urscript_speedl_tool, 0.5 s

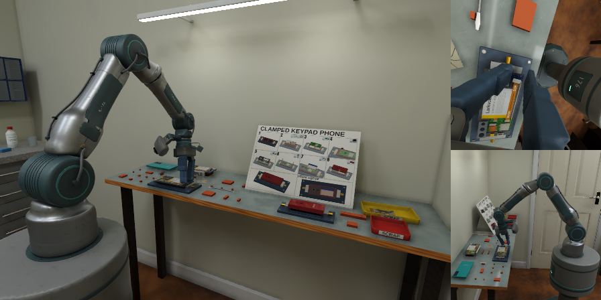R -168 354 1011, 4 95 -29, -46 -24 -85, 25. Base. Camera 405, 0 22 98, 100 -1 0

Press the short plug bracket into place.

speedl(in_tool([-0.018, -0.004, -0.010, 0.06, -0.29, 1.33]), a=5)
rq_move(0)
set_base([0.000, 0.000, 0.000])
